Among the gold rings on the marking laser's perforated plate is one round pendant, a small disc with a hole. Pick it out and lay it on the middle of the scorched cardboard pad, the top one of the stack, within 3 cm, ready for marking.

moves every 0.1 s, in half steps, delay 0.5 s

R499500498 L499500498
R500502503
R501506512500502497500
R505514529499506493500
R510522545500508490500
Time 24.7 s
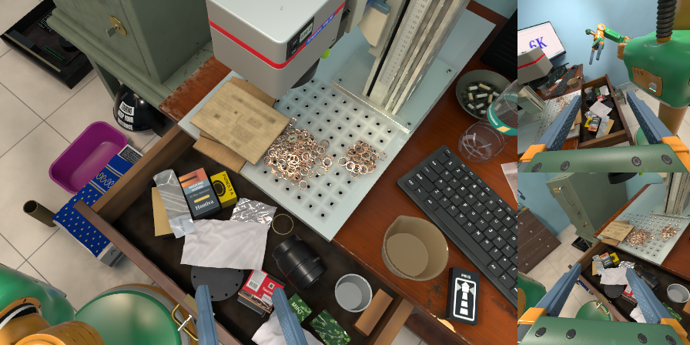C566 R494616263475553581592540501080e473616196 L409594328569531435428519433080e343596327

R514530560499510488500
R518534572499512488500
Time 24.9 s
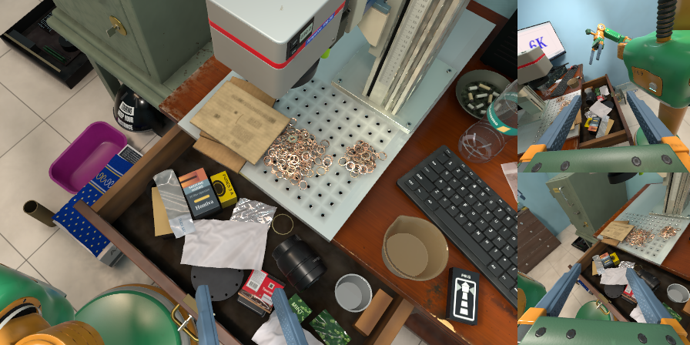C566 R494617263475554581592540501080e473616196 L409594328569531435428519433080e343596327

R520538578499514486500
R520538581501514484500
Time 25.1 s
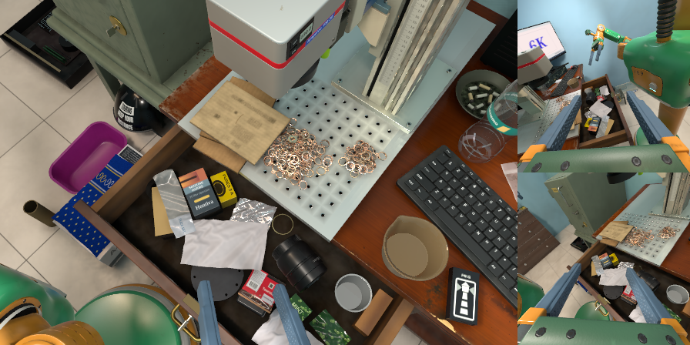C566 R494618265477554581592539500080e473616197 L409594328569532435428519433080e343596327

R520538581499516483500e531488517
R520538581499518483500e538482526
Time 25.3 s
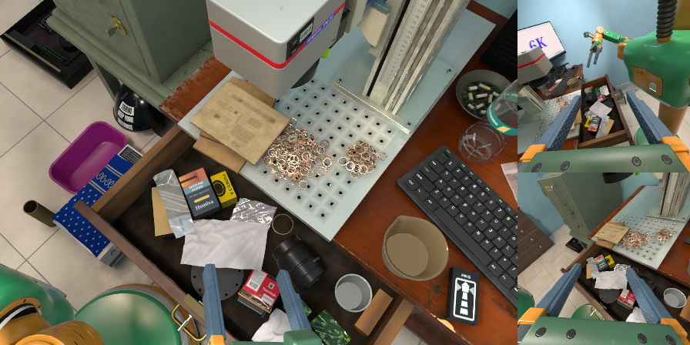C566 R496621273483556581594535496080e474616197 L409594328569532435428519433080e343596327

R520538581499516483500
R518538582501516482460
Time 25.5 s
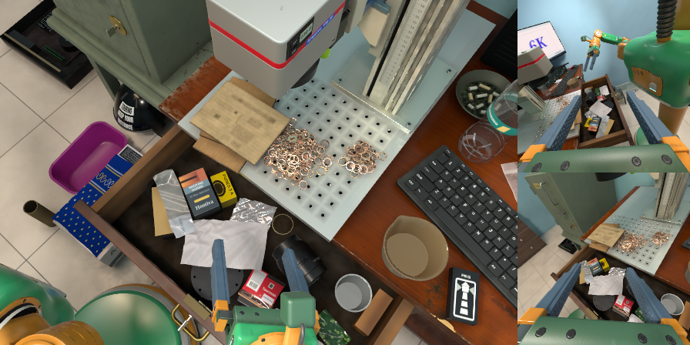C566 R499626281489557581595530491080e477615198 L409594328569532435428519433080e343596327

R517538581499516483500
R515536582501514484500
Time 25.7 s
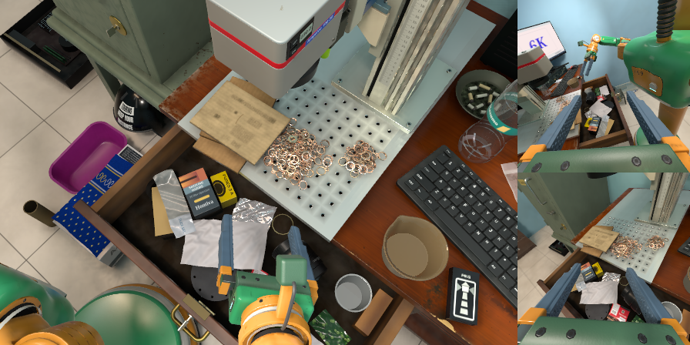C566 R501629288495558581596526487080e478615199 L409594328569532435428519433080e343596327

R518538579501514484500
R519536577501514484500
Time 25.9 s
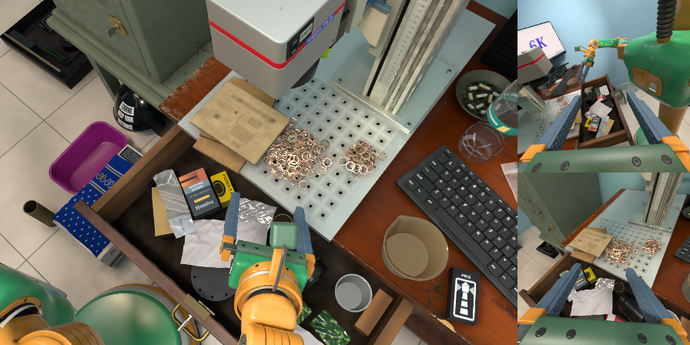C566 R504635299506560580596519479080e485611204 L409593328569531435428519433080e343596327

R515532569500514487500
R512526559500512487500
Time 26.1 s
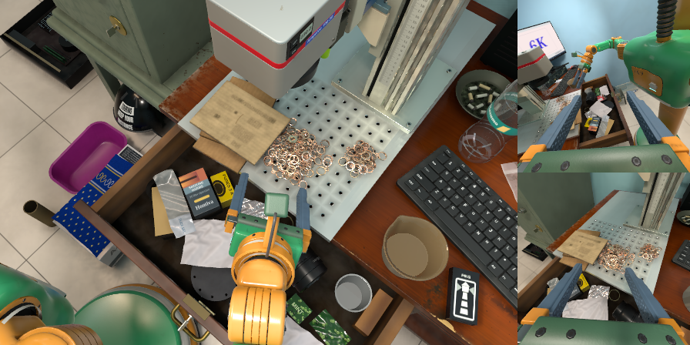C566 R506639308514560579596512474054e491608211 L409594328569531435428519433080e343596327

R511520544500510490500
R508514529499508493500
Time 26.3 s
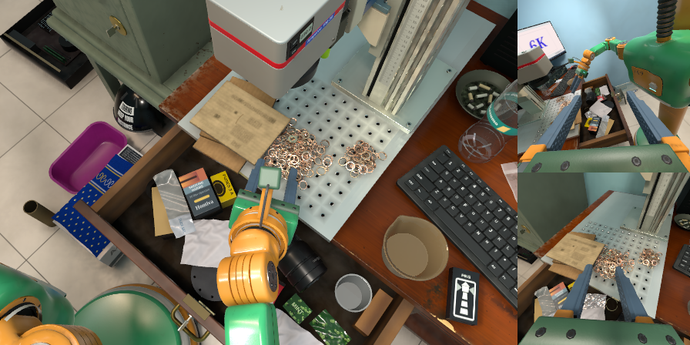C566 R508642314519560578595508470040e494608215 L409594328569532435428519433080e343596327

R504506515
hold
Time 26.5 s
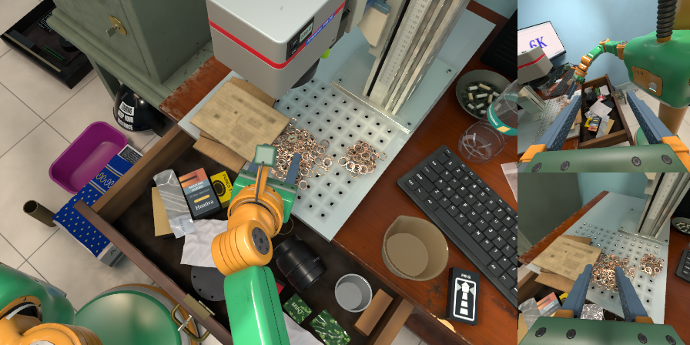C566 R510646322526559576594503465040e499608224 L409594328569532435428519433080e343596327

hold
hold
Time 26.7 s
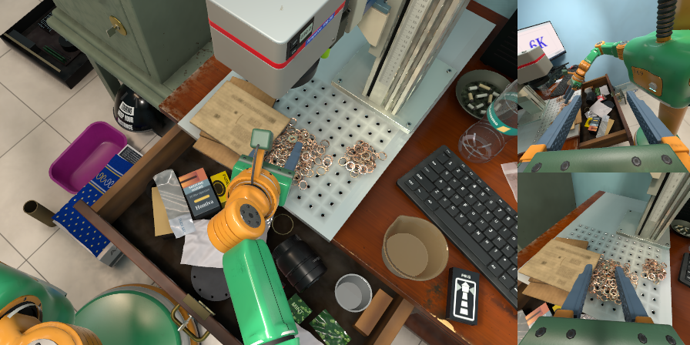C566 R512650329533558575592498461040e502609235 L409594328569532435428519433080e343596327

hold
R506504505500500500484
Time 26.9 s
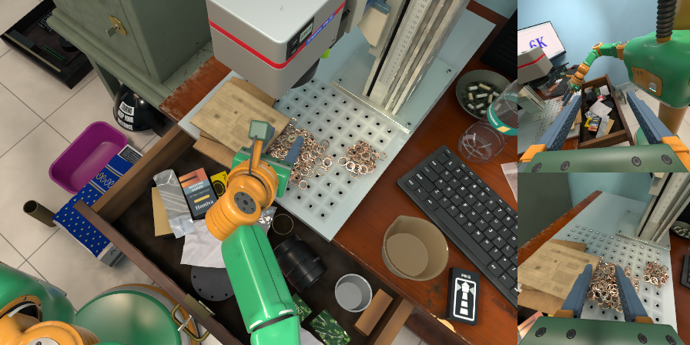C566 R513651331535558574591497460040e503609237 L409594328569531435428519433080e343596327

R512508509499500498500
R514514512
R515520513497500500500
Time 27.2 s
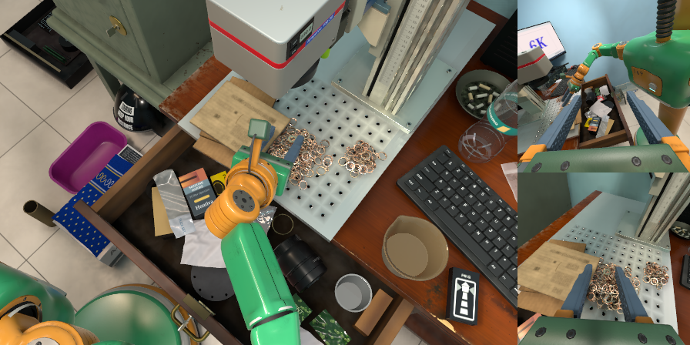C566 R513651331535558574591497459040e503609238 L409593328569531435428519433080e343596327

R512522509497500500500
R504522505497498500500
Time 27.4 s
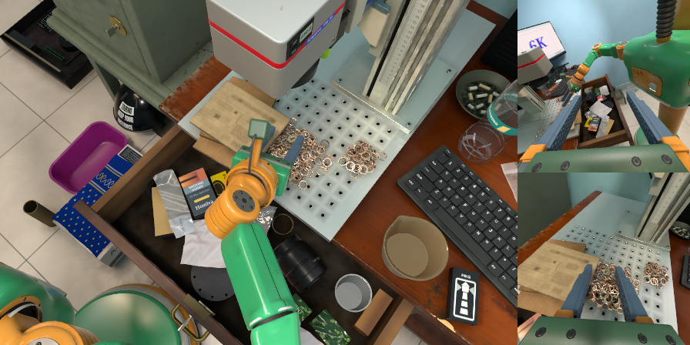C566 R513651331535557574591497459038e503609238 L409594328569531435428519433080e343596327

R501514502
R499508498499500498500
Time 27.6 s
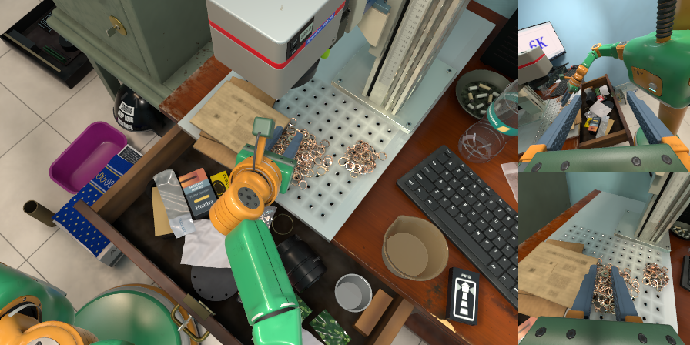C566 R515652333535558574591496459024e503609239 L409594328569531435428519433080e343596327

hold
R499500498
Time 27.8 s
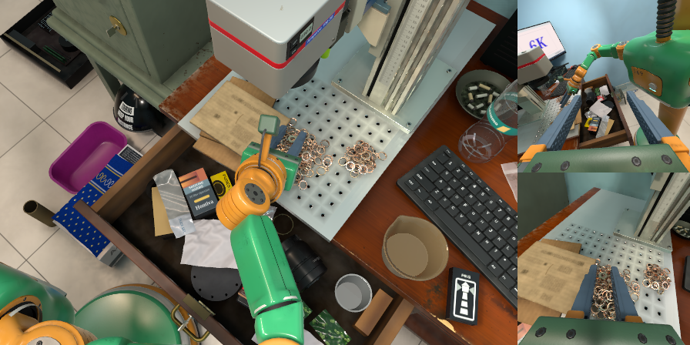C566 R517655335535559573591495460024e503610242 L409594328569531435428519433080e343596327

hold
hold
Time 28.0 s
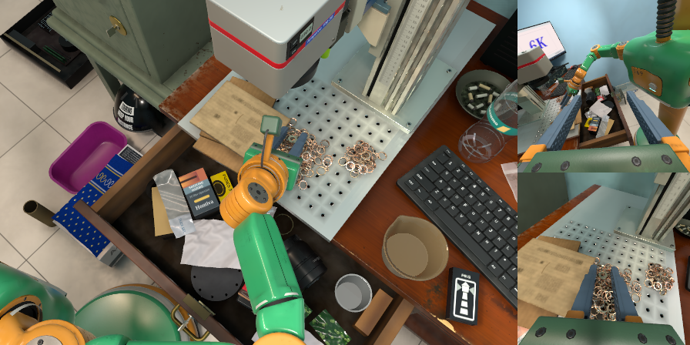C566 R517657335535559573592495460024e503611242 L409594328569531435428519433080e343596327

hold
hold
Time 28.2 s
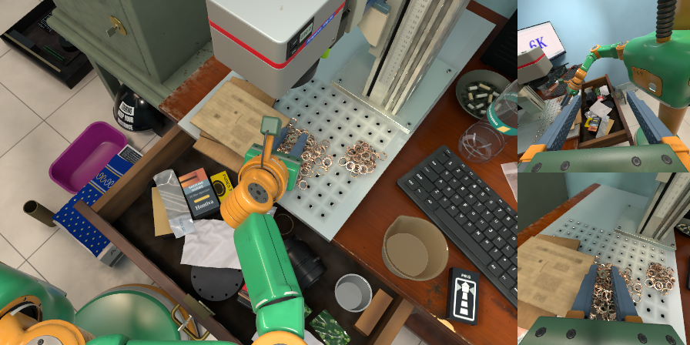C566 R517657335535559572591494460024e503611242 L409594328569531435428519433080e343596327

hold
R498498497
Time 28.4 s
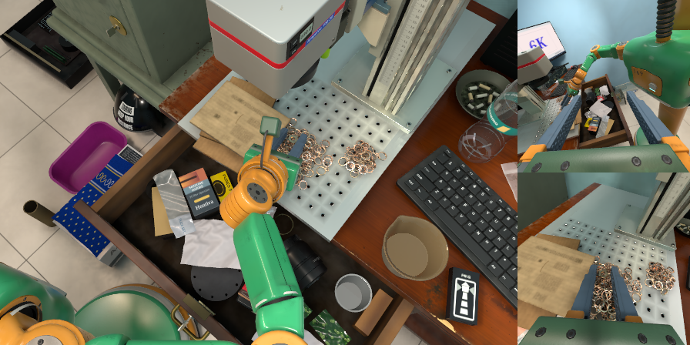C566 R517657335535559572591494460024e503611242 L409594328569531435428519433080e343596327

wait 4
R500500500500500500497
hold
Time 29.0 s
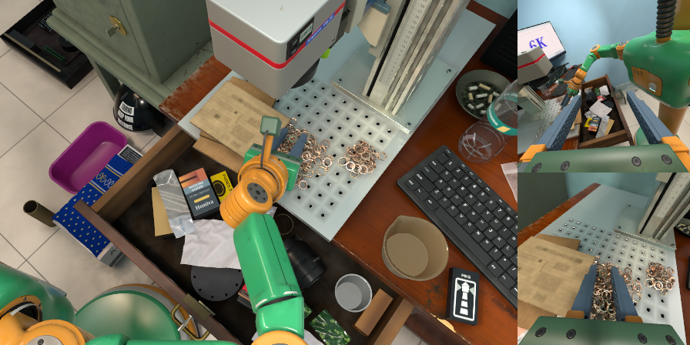C566 R517657335535559572591494460024e503611242 L409594328569531435428519433080e343596327

R499500498500500500497
hold
R499500498500500500497
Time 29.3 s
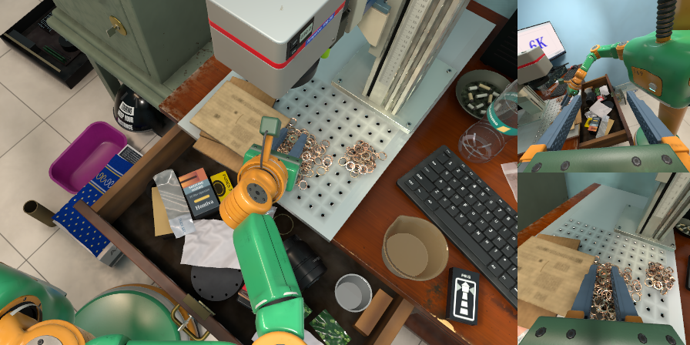C566 R517657335535559572591494460024e503611242 L409594328569531435428519433080e343596327

hold
R499500498500500500497
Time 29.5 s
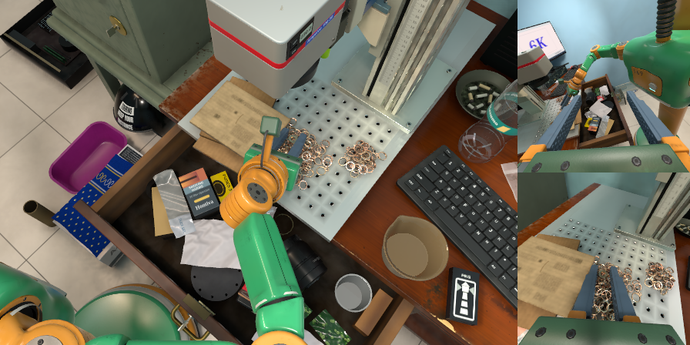C566 R517657335535559572591494460021e503611242 L409594328569531435428519433080e343596327

hold
R499498498
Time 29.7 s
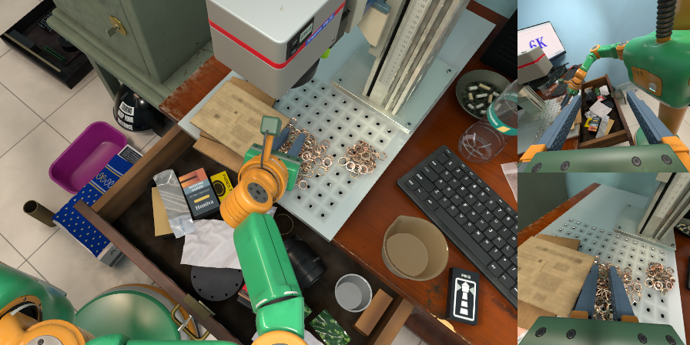C566 R517657335535559572591494460018e503611242 L409594328569531435428519433080e343596327

R499494498
R497488500
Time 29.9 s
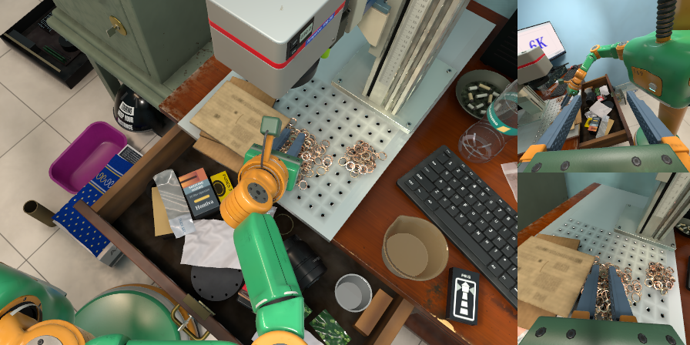C566 R517657335535559572591494460016e503611242 L409594328569531435428519433080e343596327

R497484500
R496482498
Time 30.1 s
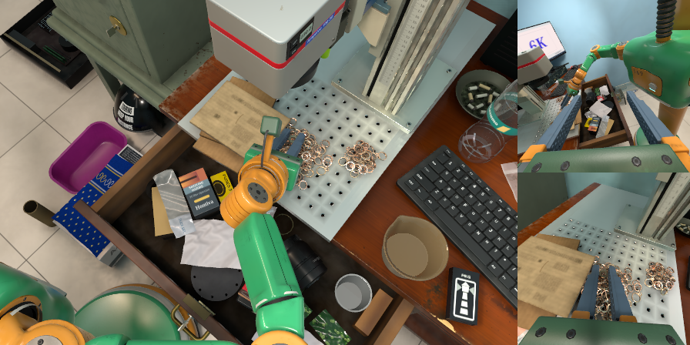C566 R517657335535559572591494460015e503611242 L409594328569531435428519433080e343596327

R494484499
R496486501
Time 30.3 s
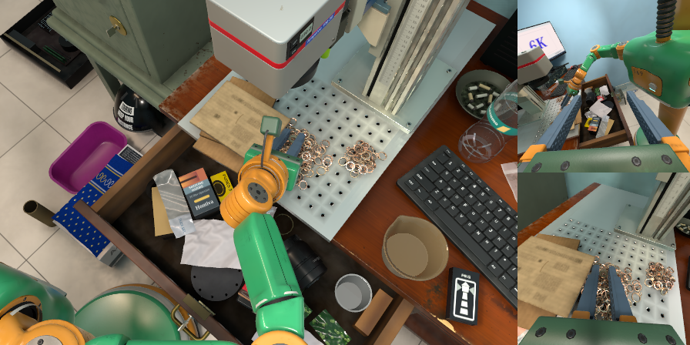C566 R517657335535560572591494460015e503611242 L409594328569531435428519433080e343596327

R496492501
hold
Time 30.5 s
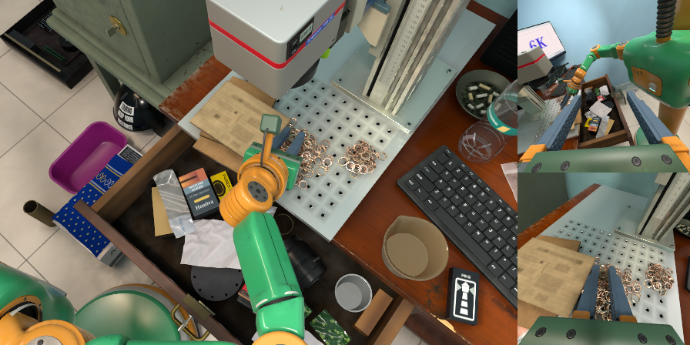C566 R517656335535560572591495460015e503610242 L409594328569531435428519433080e343596327

R499498498502500499500
hold
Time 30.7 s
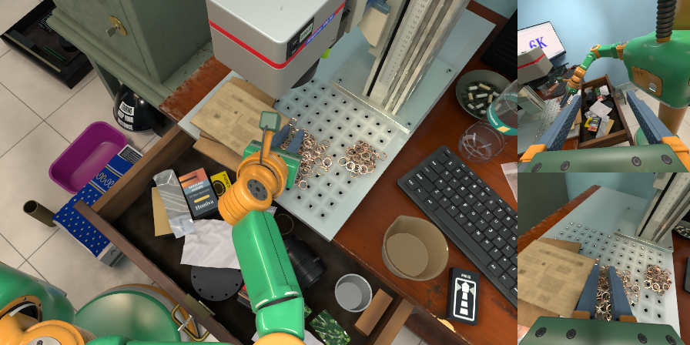C566 R516654335535560572591495460015e503610242 L409594328569531435428519433080e343596327

R499500498
hold
